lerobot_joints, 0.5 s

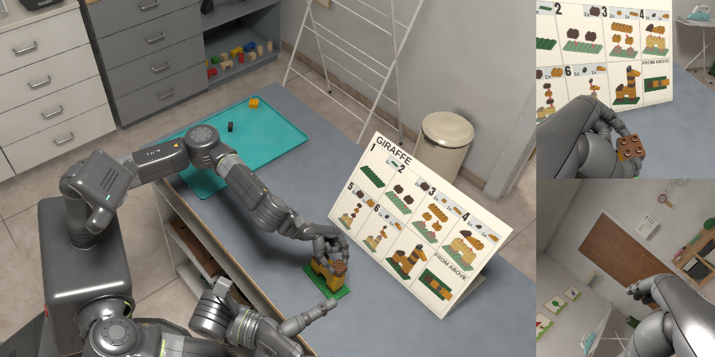R joints 77 19 13 133 -20 -101 77, 451 -446 424, 99 -11 6, -12 -99 10, 96, tips 15 -12 123, 21 106 124, 4 106 125, -13 107 122, -28 104 102. L joints 105 6 -87 84 48 -61 118, 615 -167 118, 17 -66 -73, -97 -24 0, 15, tips 15 -26 124, 15 -67 125, 7 -45 63, -10 -43 56, -22 -42 51. Torso joints 160. Base. Camera 220 -716 1174, 24 62 -75, 94 -35 0
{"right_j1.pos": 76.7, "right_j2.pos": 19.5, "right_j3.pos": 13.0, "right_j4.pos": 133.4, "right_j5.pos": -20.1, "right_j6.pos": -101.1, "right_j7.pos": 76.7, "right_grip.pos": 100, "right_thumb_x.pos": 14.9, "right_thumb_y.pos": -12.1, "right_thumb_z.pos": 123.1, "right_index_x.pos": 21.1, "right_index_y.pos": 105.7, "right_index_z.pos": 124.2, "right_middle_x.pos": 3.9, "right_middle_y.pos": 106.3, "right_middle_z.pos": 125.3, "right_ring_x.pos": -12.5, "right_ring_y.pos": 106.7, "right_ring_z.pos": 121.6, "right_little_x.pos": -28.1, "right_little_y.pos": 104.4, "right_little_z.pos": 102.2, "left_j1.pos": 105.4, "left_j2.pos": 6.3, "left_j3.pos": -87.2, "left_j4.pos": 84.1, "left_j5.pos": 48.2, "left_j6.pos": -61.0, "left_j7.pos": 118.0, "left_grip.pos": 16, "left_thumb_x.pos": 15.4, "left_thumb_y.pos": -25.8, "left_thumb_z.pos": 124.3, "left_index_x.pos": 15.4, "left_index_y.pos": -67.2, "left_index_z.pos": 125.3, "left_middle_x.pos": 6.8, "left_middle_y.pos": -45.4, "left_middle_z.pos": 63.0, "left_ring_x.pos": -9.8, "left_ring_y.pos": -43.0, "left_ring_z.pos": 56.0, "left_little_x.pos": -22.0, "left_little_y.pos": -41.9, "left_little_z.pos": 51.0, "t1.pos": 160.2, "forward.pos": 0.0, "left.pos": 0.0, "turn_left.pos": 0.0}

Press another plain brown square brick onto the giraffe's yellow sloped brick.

{"right_j1.pos": 76.7, "right_j2.pos": 19.5, "right_j3.pos": 13.1, "right_j4.pos": 133.4, "right_j5.pos": -20.0, "right_j6.pos": -101.0, "right_j7.pos": 76.7, "right_grip.pos": 100, "right_thumb_x.pos": 14.9, "right_thumb_y.pos": -12.0, "right_thumb_z.pos": 123.1, "right_index_x.pos": 21.1, "right_index_y.pos": 105.6, "right_index_z.pos": 124.2, "right_middle_x.pos": 3.9, "right_middle_y.pos": 106.3, "right_middle_z.pos": 125.3, "right_ring_x.pos": -12.6, "right_ring_y.pos": 106.7, "right_ring_z.pos": 121.6, "right_little_x.pos": -28.1, "right_little_y.pos": 104.3, "right_little_z.pos": 102.2, "left_j1.pos": 105.3, "left_j2.pos": 6.7, "left_j3.pos": -87.2, "left_j4.pos": 84.4, "left_j5.pos": 48.0, "left_j6.pos": -61.0, "left_j7.pos": 118.1, "left_grip.pos": 0, "left_thumb_x.pos": 16.9, "left_thumb_y.pos": -39.5, "left_thumb_z.pos": 121.2, "left_index_x.pos": 17.1, "left_index_y.pos": -54.0, "left_index_z.pos": 121.9, "left_middle_x.pos": 6.8, "left_middle_y.pos": -45.5, "left_middle_z.pos": 63.0, "left_ring_x.pos": -9.9, "left_ring_y.pos": -42.4, "left_ring_z.pos": 55.5, "left_little_x.pos": -21.4, "left_little_y.pos": -41.1, "left_little_z.pos": 51.8, "t1.pos": 160.2, "forward.pos": -0.1, "left.pos": 0.2, "turn_left.pos": 0.0}
